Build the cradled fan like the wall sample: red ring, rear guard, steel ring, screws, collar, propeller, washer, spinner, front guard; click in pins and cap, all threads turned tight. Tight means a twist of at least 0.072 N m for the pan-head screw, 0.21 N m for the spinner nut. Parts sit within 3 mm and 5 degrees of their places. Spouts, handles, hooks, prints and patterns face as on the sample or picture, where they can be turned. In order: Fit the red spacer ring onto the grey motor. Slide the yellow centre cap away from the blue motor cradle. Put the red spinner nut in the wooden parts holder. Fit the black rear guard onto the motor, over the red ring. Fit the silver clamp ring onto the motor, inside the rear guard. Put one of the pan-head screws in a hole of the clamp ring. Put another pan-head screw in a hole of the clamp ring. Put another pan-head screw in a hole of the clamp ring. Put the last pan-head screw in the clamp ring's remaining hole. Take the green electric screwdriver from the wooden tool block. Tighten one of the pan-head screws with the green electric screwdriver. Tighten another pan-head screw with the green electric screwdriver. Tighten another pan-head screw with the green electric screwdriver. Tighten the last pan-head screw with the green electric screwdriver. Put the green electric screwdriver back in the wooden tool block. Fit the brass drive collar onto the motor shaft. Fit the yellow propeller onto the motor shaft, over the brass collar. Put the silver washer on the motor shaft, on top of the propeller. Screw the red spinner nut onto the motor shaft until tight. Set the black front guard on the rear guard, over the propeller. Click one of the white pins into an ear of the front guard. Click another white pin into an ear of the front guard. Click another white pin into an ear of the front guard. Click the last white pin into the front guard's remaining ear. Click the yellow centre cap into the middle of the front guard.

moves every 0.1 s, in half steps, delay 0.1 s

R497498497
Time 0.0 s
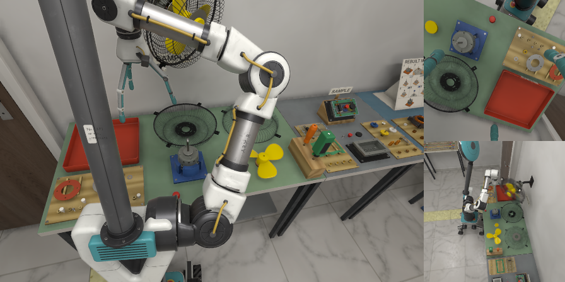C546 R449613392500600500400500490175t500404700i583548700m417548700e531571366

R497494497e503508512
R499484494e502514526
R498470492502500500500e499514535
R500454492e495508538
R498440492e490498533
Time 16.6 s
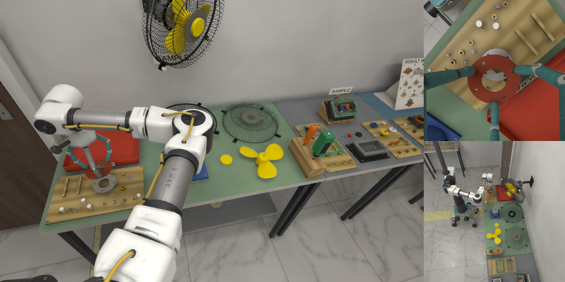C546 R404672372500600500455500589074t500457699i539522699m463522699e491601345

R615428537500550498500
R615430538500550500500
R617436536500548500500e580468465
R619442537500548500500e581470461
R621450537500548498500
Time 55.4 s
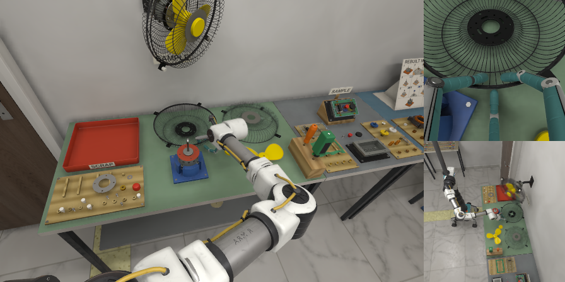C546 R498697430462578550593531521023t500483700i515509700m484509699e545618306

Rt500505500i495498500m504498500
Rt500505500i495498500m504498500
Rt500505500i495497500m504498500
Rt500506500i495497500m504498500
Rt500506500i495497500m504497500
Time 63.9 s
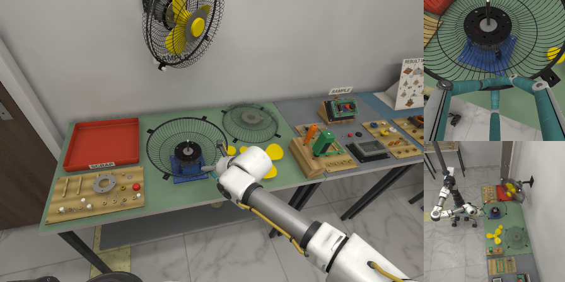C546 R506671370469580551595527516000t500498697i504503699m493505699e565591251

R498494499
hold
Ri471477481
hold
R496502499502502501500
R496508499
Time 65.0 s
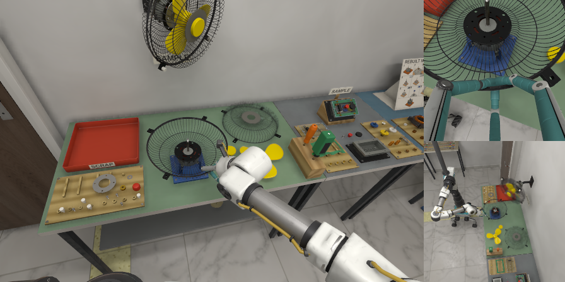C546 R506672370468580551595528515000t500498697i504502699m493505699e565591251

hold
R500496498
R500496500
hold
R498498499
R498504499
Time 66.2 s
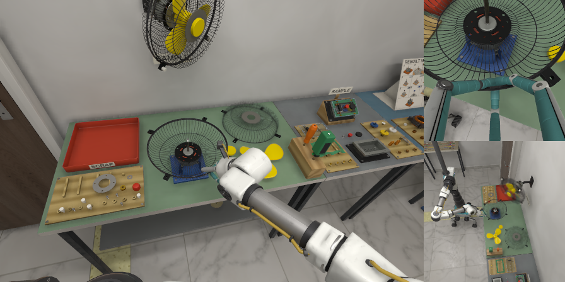C546 R506673371468580551595528515000t500498697i504502699m493505699e565591252

R498496499t500501500i500500501m500500501
Rt500499500i501500500m499500500
R497494497500502500500t500499499i501500499m499500499
R499488494t500498499i501500499m500500499
R500478492t500498500i501501500m499501500
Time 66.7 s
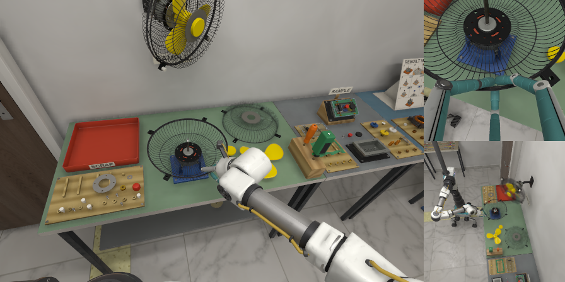C546 R506673371469580552595528515004t500495698i506504699m490507699e565591252

R503462489t500491501i508505500m493504500e499496480
R507448486t500484502i514508501m486507500e499494471
R509436485t500482502i515509501m485507500e498494469
R511432485t500488501i510506500m492504500
R505446486m499500500
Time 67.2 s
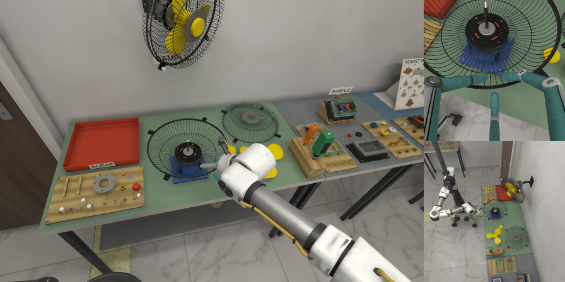C546 R507666369469580552595528514036t500478699i520512700m477514699e565590248

R502468491t500498500
hold
hold
R498496499
hold
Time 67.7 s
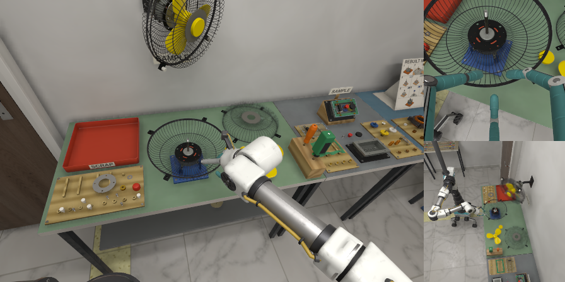C546 R508660368469580552595528514044t500472700i525514699m475514699e565590245

R495494497501498498500t500497500i502501500m498502500
R481482499501488489500t500491500i507504500m493504500
R461470500501476481500t500487500i511507500m488507500
R433470503500468475500t500485500i514508500m486508500
R413478506501462471500t500489500m490506500
R396488506500460469500
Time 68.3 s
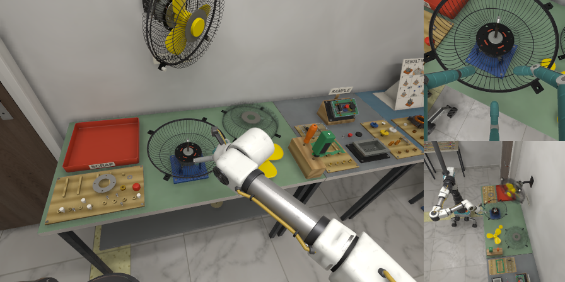C546 R502656368471582548595519526077t500455700i539522700m461522700e565591249

R390494506500458469500i502501500m498501500
R387496504498458469500
R387496504499458471500
R387496504497456472500
R388494506497456474500e462530625
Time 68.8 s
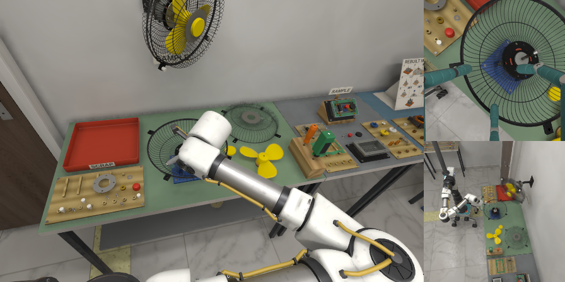C546 R481656369476588540585500552083t500452700i542524699m458524699e563598272

R387494504497456474500
R387496504497456474500
R389498504495454474500
R389500504496454476500
R392504505494454477500
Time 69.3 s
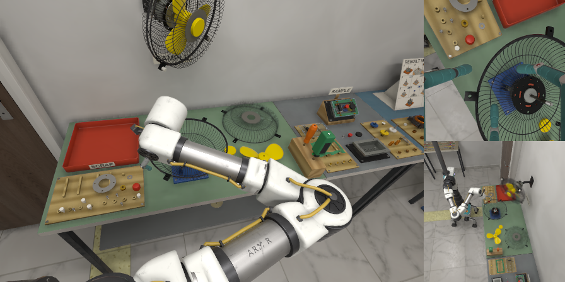C546 R460656370481593531564488576084t500452700i542524699m458524699e553603299

R394510505495454479500
R396516504495454479500
R398524504495452481500e415506586
R400532503493452481500
R402538505493452481500
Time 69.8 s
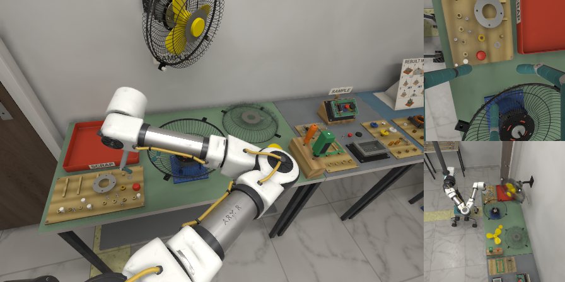C546 R440660370486597522535484592084t500452700i542524699m458524699e535606321

R406546504492452484500
R408552503492452484500
R412558502492452486500
R412562504492452486500
R414566504490452486500
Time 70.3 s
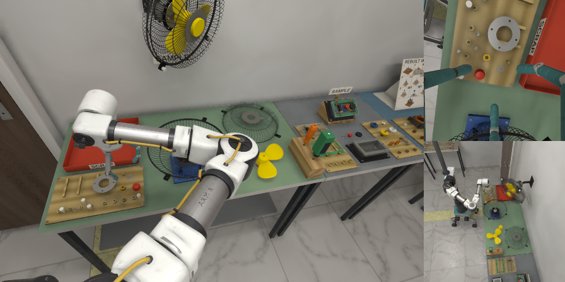C546 R422670371492599512501488599084t500452700i542524699m458524699e517609334

R414568504489452488500
R414568504489452488500e407520532
R418566503489454490500
R428556502492458492500
R440546501492466494500
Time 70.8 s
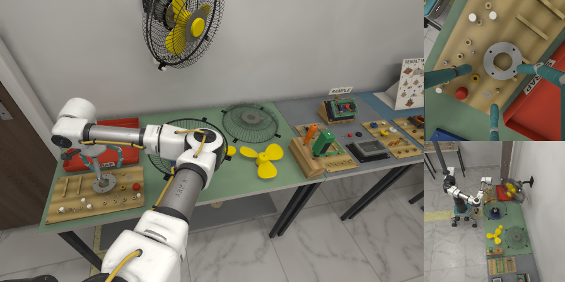C546 R406684371498600503469497595084t500452700i542524699m458524699e497613342

R461530500495478497500
hold
R492504500500496500500
R498498499
hold
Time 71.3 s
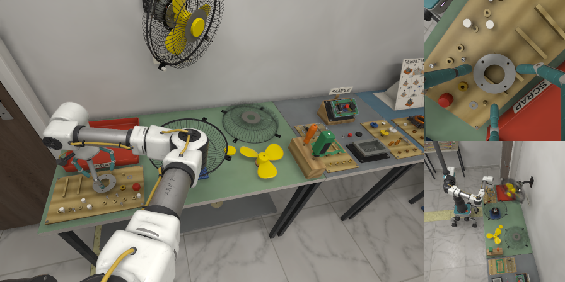C546 R400689372500600500457500590084t500452700i542524699m458524699e488615344

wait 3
R500498500
hold
hold
R500498498
hold
hold
R499522496
R500544498
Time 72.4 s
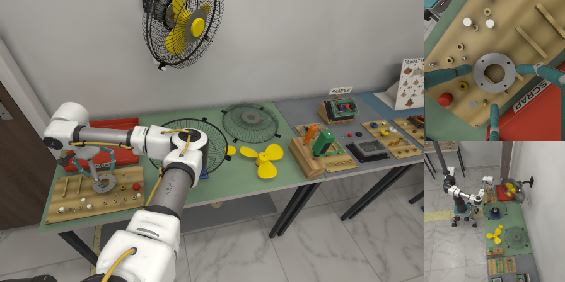C546 R400689372500600500457500590084t500452700i542524699m458524699e488615344

R500558498
R498554499
R497536497
hold
hold
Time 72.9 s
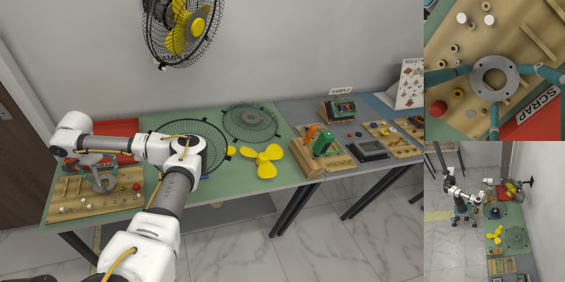C546 R401698372500600500457500590084t500452700i542524699m458524699e488620343

R500502498
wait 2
Rt500503500
Rt500508500
Rt500501500
Rt500505499i491495499m509495499
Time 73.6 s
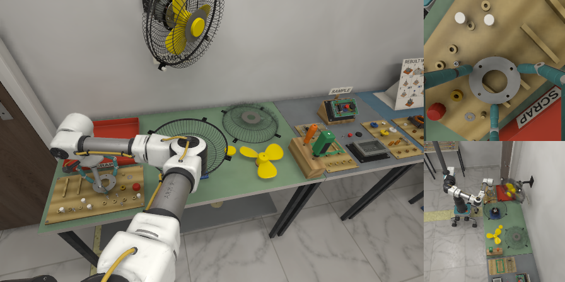C546 R400699372500600500457500590084t500454700i543525699m458525699e488621343

R498496499t500505499i489493499m511493499
R500482498t500507499i489494499
R504468499t500508499i490495499m509494499
R516446504500498500500t500507499i490495499m510495499e519468503
R534428510500496500500t500508499i489494498m512494498e532458502
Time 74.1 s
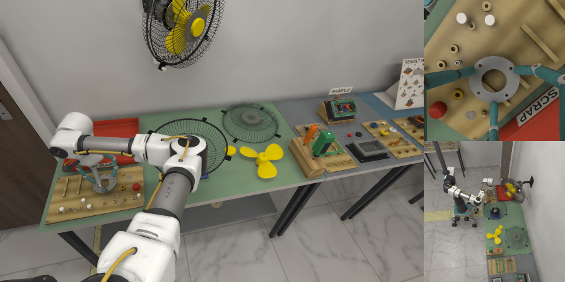C546 R401697372500600500457500590073t500458699i538522699m462521699e488620343

R556416517500494500500t500509499i487493498m514493498e551450497
R576408522500492500500t500511499i486492498m515492498
R588404527500490500500t500512498i484491497m517491497
R594400527500488498500t500513498i483490497m518490497
R594400529500488498500t500514498i481489497m520490496
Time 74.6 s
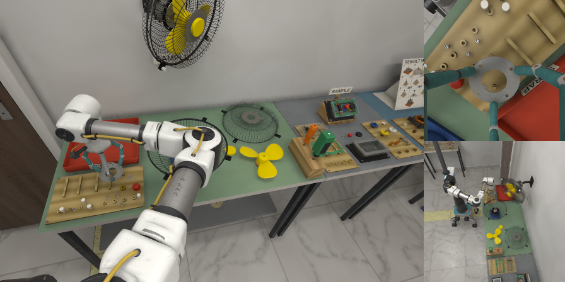C546 R412682376499600500453500588073t500459699i537522699m462521699e498611342

R596400529500488498500t500515498i480488497m521489496
R597400531500488500500t500516498i479487496m522488496
R599400530500488500500
R596400529500490498500e557448473
R596400529500490498500
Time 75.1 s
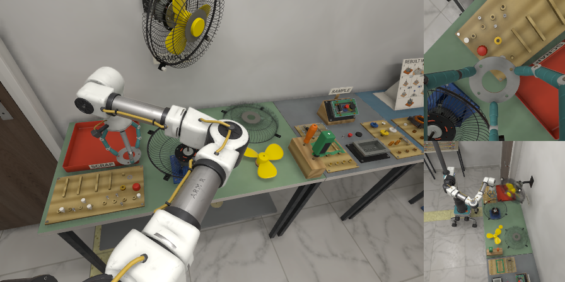C546 R429664381500600500447500585072t500459699i537523699m462521699e512601338

R599406530500490498500
R603416531500488500500
R612448535500488500500
R621482537500488498500
R626510540500488498500
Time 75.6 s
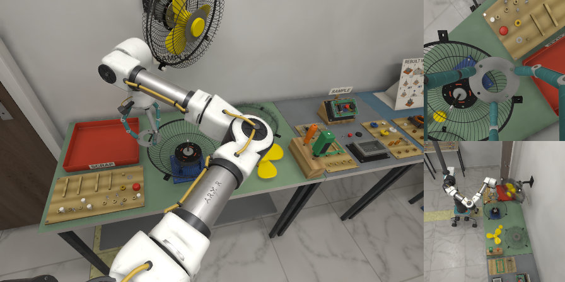C546 R449646388500600500441500580072t500459699i537523699m462521699e522593332

R626524540500490498500e550512462
R619526536500490500500e546510463
R605526531502492500500
R578530523502492500500
R553534513
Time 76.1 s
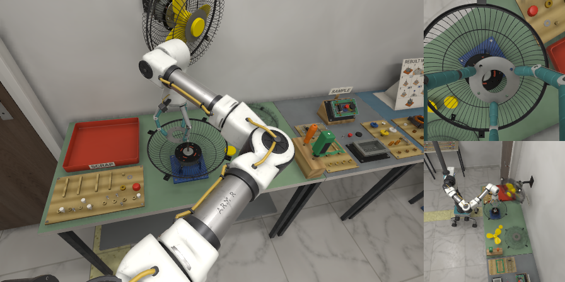C546 R476649397499600499434500575072t500459699i537523699m462521699e531595325

R529526507
hold
hold
hold
R497498497
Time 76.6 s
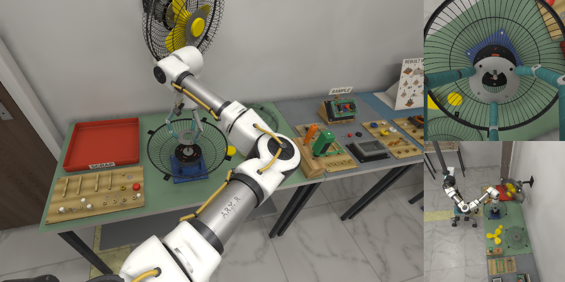C546 R483654399500600500433500574072t500459699i537523699m462521699e534597323

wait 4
R495496497
hold
hold
R497520497500496500500
R499544496500492500500
R499570496
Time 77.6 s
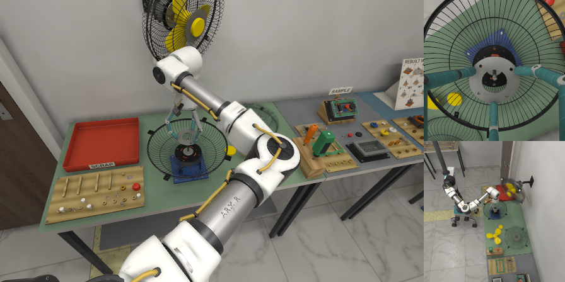C546 R483654399500600500432500574072t500459699i537523699m462521699e533597323

R500580498
R497576497
R497564497
R497548497
R499534496
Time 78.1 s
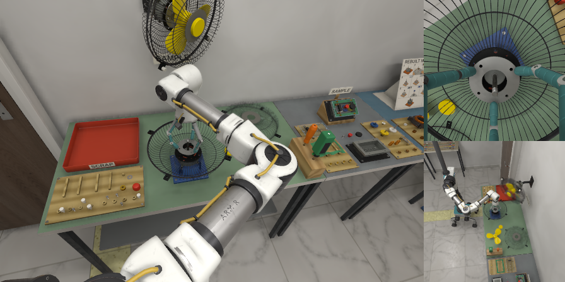C546 R483669399500600500430500571072t500459699i537523699m462521699e534603322

R500524498e500508500
R500518498e503502497
R498512499
hold
hold
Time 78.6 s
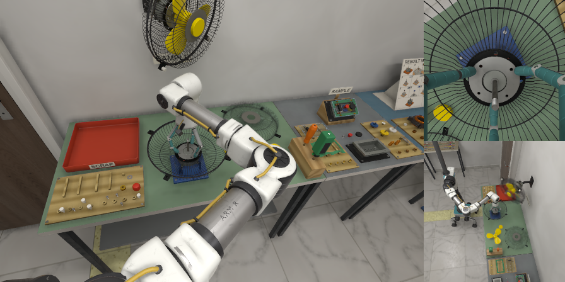C546 R483675398500600500430500571072t500459699i537523699m462521699e534605322

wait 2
Rt500513498i482488496m520489496
Rt500504499i491493498m510495498
Rt500495500i502500500m499502500
Rt500491500i506502500m495504500
Rt500491501i507503500m494505500
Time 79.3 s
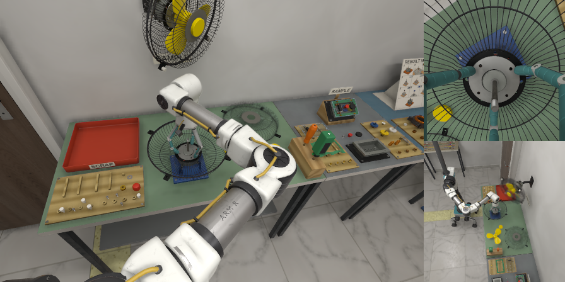C546 R483676399500600500430500571074t500456699i538522699m462522699e534605322

Rt500496501i505502500m496503500
Ri501501500m499501500
hold
R499488496
R499472496
R498446499
R498420499
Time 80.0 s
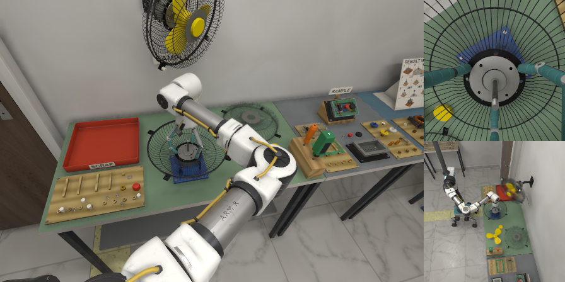C546 R483674398500600500430500571087t500450700i543525699m457525699e534604322

R498400499
R497386497
R497400497
R497432497
hold
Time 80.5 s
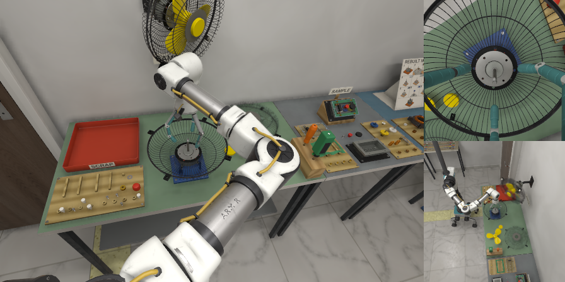C546 R483657399500600500430500571087t500450700i543525699m457525699e534598323

hold
hold
hold
R476496479500504500500t500503500i498498500m502498500
R452496459500512500500t500508500i493496500m507496500e503496497
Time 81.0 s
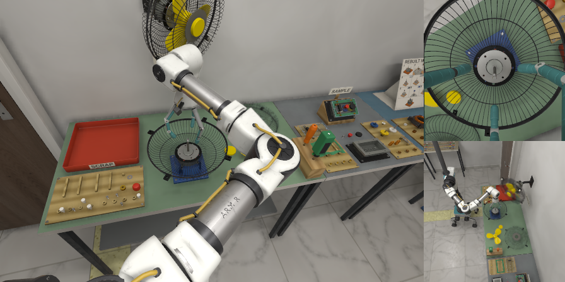C546 R483653399500600500430500571087t500450700i543525699m457525699e533597323

R423498435500520500500t500512500i490494500m510494500e503496497
R403496420500524500500t500512499i490494500m510494500
R390498409500528500500t500512499i490494500m510494500
R384500404500530500500t500512500i490494500m510494500
R384508402500532500500t500511500i490494500m510494500
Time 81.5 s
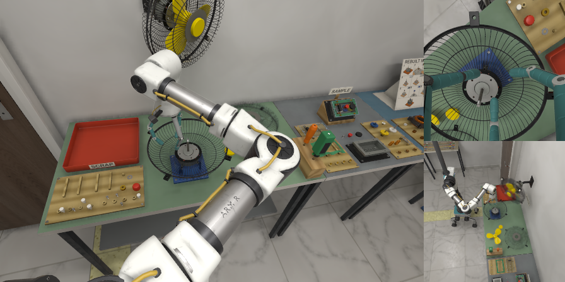C546 R467653386500600500441500581052t500469699i529516699m471517699e533596323

R384518404500532500500t500511500i490494500m510494500
R387536405498534500500t500510500i490494500m510494500
R392554410498534500500t500504499i495497498m505497498e467522525
R400574416498534500500t500501500i499500500m501500500
R408590425500534502500t500501500i499500500m501499500
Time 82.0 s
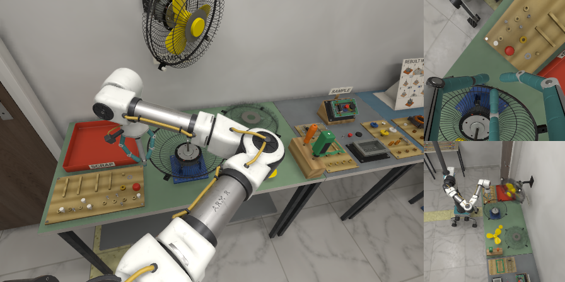C546 R447658369501600500458500591021t500484699i515508699m485508699e527599328

R418604430500532500500t500507499i491495498m509495498
R426612437500532502500t500501501i499500501m501500501
R434610443499528502500t500502500i498499500m502499500
R441602449500526502500t500497501i503502502m497502502
R450584457500522502500
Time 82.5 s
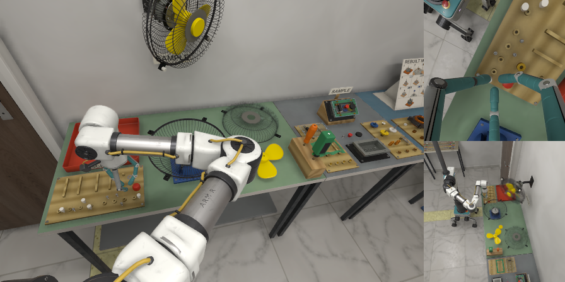C546 R429680355500600500481500598014t500487699i512507699m488507699e519609333

R460564467500518500500e477538506
R476540477
hold
hold
hold
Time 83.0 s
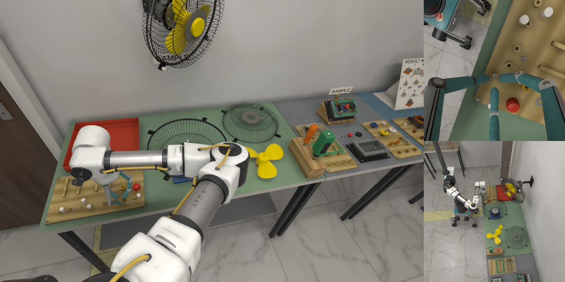C546 R424690350500600500490500600018t500485700i513508700m487508700e514617335

hold
hold
R498498499
hold
R498500500
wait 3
R498516499
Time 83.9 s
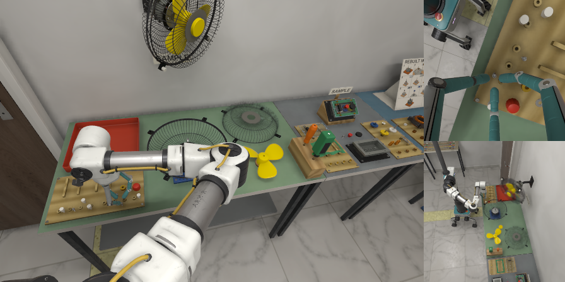C546 R423691350500600500490500600018t500485700i513508700m487508700e514617334

R498534499
R497546497
R498542499
R499528496
R500514498
